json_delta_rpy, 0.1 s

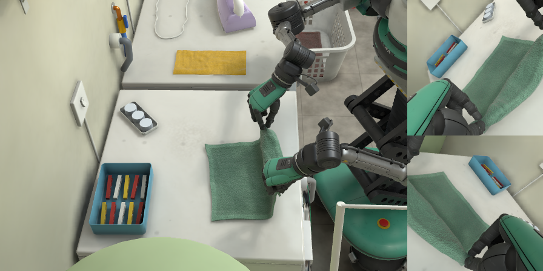R 554 78 94, -1 1 -100, 100 6 -1, 0, tips 16 39 125, 16 54 126, 6 45 63, -10 43 56, -22 42 51. L 608 290 93, 0 1 -100, -81 59 0, 0, tips 16 -39 123, 17 -55 124, 7 -45 62, -10 -43 56, -22 -42 51. Camera 965 990 1166, -17 -65 -74, -95 32 -7

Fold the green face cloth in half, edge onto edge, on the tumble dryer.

{"right": {"position": {"x": 5.8, "y": -1.2, "z": 1.3}}, "left": {"position": {"x": 5.6, "y": -1.0, "z": 0.9}}}
